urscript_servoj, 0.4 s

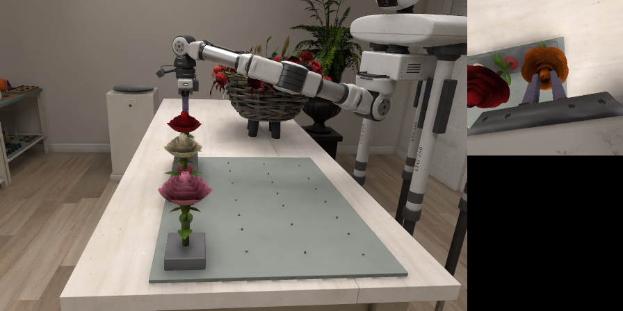R joints -12 106 88 51 -101 -101 -31, 875 -167 1101, 0 0 -100, -17 -99 0, 22. Torso joints 670. Base. Camera 1086 1049 1381, -29 -90 -33, -95 30 4
servoj([-0.2096, 1.8432, 1.5353, 0.8977, -1.7698, -1.7667, -0.5457])
rq_move(205)
set_torso([0.670])
set_base([0.000, 0.000, 0.0000])

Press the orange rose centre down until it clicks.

servoj([-0.2127, 1.8481, 1.5340, 0.9061, -1.7663, -1.7635, -0.5503])
rq_move(184)
